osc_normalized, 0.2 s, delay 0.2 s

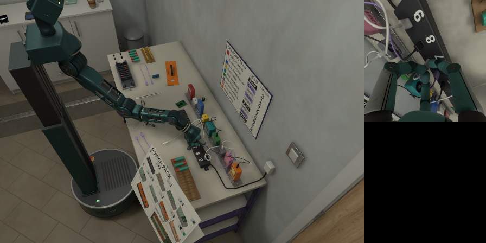R 618 -368 67, 42 -4 -91, -45 86 -25, 5, tips 0 -8 136, 14 8 152, -8 5 137. Base. Camera 221 -1145 1298, 22 60 -77, 94 -34 1

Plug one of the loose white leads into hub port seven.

[0.001, -0.002, -0.045, 0.000, 0.000, 0.000, 1.00, 0.000, 0.000, 0.000, -0.022, -0.011, 0.001, 0.000, 0.000, 0.000, 0.000, 0.000, 0.000]
